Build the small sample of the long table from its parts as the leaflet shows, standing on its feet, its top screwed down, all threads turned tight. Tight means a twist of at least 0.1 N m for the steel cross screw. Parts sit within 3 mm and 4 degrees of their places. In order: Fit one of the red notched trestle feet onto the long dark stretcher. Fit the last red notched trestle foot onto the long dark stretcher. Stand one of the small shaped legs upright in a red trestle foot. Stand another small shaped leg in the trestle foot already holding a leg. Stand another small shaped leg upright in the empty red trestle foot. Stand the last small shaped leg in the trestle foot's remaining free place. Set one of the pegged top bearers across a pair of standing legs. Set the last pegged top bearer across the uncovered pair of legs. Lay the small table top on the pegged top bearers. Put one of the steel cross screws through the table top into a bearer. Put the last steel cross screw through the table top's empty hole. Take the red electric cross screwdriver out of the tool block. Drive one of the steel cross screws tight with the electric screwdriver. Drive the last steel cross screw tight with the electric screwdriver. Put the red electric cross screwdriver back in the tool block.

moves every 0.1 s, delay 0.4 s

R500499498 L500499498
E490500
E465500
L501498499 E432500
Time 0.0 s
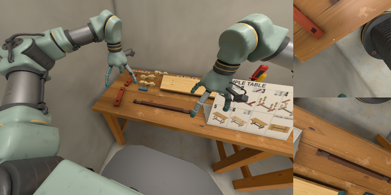C543 R559573319500600500405500532142t500418647i571541647m429541647e615530280 L466573365500600500595500468142t500582647i571459647m429459647e408529328 E519544

R501499499 L501498499 E405500
E395500
E406500
E436500
hold
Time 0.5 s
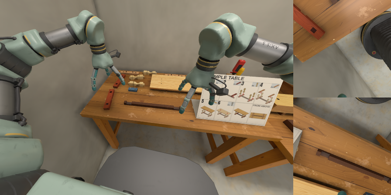C543 R532573332500600500400500504142t500418647i571541647m429541647e597530310 L429573350500600500600500496142t500582647i571459647m429459647e384529298 E502544

hold
hold
hold
hold
hold
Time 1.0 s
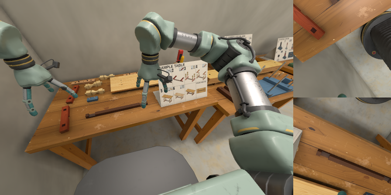C543 R502573337500600500403500476142t500418647i571541647m429541647e571530334 L399573326500600500597500524142t500582647i571459647m429459647e370529263 E486544

E501500
E513499
E539497
E573495
E605493
E626491
E633490
E624491
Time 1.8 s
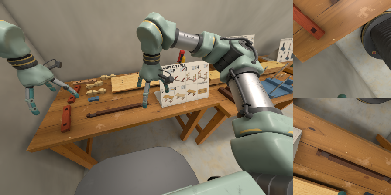C543 R511573336500600500401500484142t500418647i571541647m429541647e579531327 L407573334500600500599500516142t500582647i571459647m429459647e373529274 E491543

E600493
E564496
hold
hold
hold
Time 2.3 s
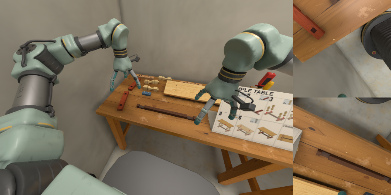C540 R577574304500600500414500552142t500418647i571541647m429541647e623532253 L496574369500600500586500449142t500582647i571459647m429459647e431530345 E531540

hold
hold
hold
L497507510500498500500t500497500i498501500m502501500
L494516522500495500500t500489500i490506500m510506500
